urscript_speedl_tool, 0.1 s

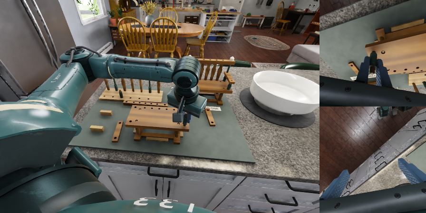R 450 93 -30, 0 100 0, -81 0 59, 110. L 96 356 348, 15 97 21, -81 -1 58, 16. Base. Head 36 41. Camera 500, 0 65 76, 100 0 0

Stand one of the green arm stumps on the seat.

speedl(in_tool([0.000, 0.000, 0.000, 0.00, 0.00, 0.00]), a=5) # right
rq_move(0) # right
speedl(in_tool([0.010, 0.001, 0.056, 0.00, 0.00, 0.00]), a=5) # left
rq_move(255) # left
set_base([0.000, 0.000, 0.00])
set_head([0.00, 0.00])
